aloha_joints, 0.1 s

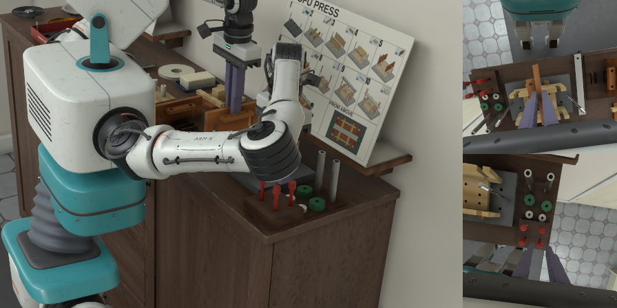R joints 128 61 -104 118 -65 99 -129, 361 -269 122, 0 0 -100, 9 -100 0, 30. L joints 126 8 -97 86 -54 92 82, 385 -21 171, 0 1 -100, -9 100 1, 11. Torso joints 355. Base. Camera -438 -1458 913, 44 77 -46, 88 -48 5
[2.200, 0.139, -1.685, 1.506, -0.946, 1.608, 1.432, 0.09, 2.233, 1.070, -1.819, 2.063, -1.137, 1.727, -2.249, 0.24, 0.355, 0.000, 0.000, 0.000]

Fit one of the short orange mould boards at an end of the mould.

[2.152, -0.032, -1.701, 1.224, -0.982, 1.639, 1.330, 0.00, 2.232, 1.071, -1.819, 2.063, -1.136, 1.726, -2.250, 0.24, 0.355, 0.000, 0.000, 0.000]
